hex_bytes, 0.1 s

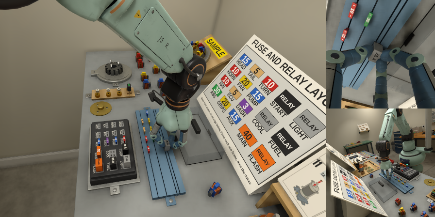R 62 481 395, 0 100 0, 97 0 22, 7, tips 0 -21 146, 6 4 143, -5 4 143. Base. Camera 520, 6 66 75, 100 -9 0

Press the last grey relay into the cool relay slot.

7FE8027C3800800800B60800800800800800800800800800800800800
